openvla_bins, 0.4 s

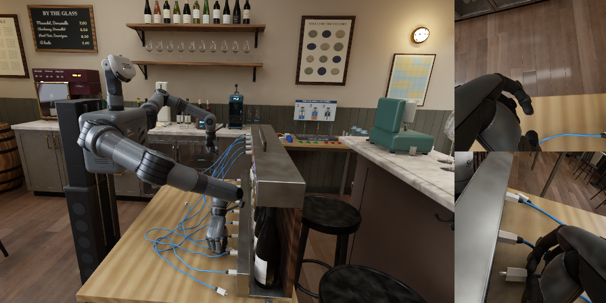R -16 387 926, 22 94 25, -45 32 -83, 0, tips 16 36 107, 25 53 108, 6 44 72, -13 40 64. L -72 21 1542, 30 92 -26, 37 -36 -85, 11, tips 17 -27 108, 26 -66 109, 6 -44 75, -13 -40 67. Base. Camera 636, 2 -96 -28

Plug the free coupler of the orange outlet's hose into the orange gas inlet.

105 72 123 142 129 127 0 127 125 130 128 131 131 128 128 125 128 128 125 128 128 128 128 128 128 30 128 128 128 128 128 128 128 128 128 128 128 128 128 128 128
